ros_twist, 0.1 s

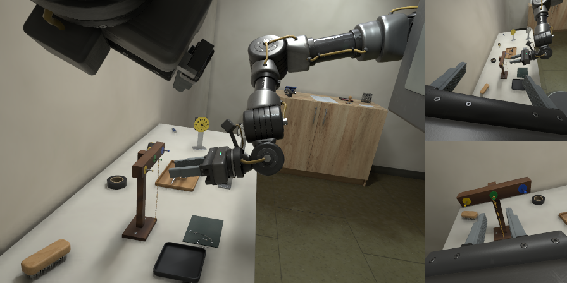R 593 5 986, 96 7 -27, 8 -100 1, 38. L 534 373 1272, 35 -87 -33, -88 -20 -42, 110. Camera 398 624 1285, 18 -93 -33, -97 -22 10

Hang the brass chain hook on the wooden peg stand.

right_twist: {linear: {x: -0.115, y: -0.007, z: 0.019}, angular: {x: -0.06, y: 0.39, z: -0.01}}
right_gripper: {position: 0.040}
left_twist: {linear: {x: 0.000, y: 0.000, z: 0.000}, angular: {x: 0.00, y: 0.00, z: 0.00}}
left_gripper: {position: 0.110}
